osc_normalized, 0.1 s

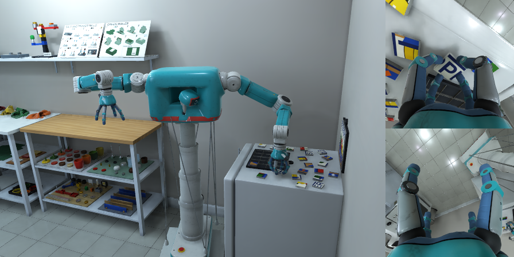R 335 -350 334, 0 0 -100, 0 100 0, 126, tips 0 -73 123, 72 0 123, 0 72 123, -72 0 123. L 292 522 35, 2 0 -100, 87 -50 1, 40, tips 0 26 123, 26 0 123, 0 -27 123, -27 0 123. Base. Camera 1764 307 756, -94 -15 -31, -14 99 -4

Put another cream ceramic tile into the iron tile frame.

[0.000, 0.000, 0.000, 0.000, 0.000, 0.000, -1.00, 0.000, 0.000, 0.000, 0.000, 0.000, 0.000, 0.000, 0.000, 0.000, 0.000, 0.000, 0.000, -0.103, 0.024, 0.003, 0.002, 0.000, 0.261, 0.60, 0.000, 0.000, 0.000, 0.000, 0.000, 0.000, 0.000, 0.000, 0.000, 0.000, 0.000, 0.000, 0.000, 0.000, 0.000]
